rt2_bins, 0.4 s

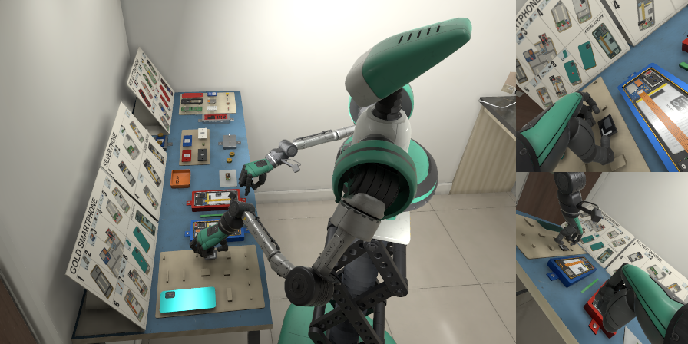R 417 -102 925, 31 31 -90, 65 62 43, 0, tips 21 44 80, 18 47 124, 6 44 74, -10 40 66, -22 39 59. L 464 166 874, 0 0 -100, -92 -38 0, 29, tips 16 -17 107, 16 -78 108, 7 -43 74, -10 -40 66, -21 -39 59. Base. Camera 88 1031 1941, 19 -76 -62, -97 -26 2

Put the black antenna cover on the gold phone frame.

0 128 128 128 128 128 128 255 128 128 128 128 128 128 128 128 128 128 128 128 128 128 128 127 130 114 128 128 127 186 128 126 128 128 130 128 128 128 128 128 128 128 128 128 128 128 128 128
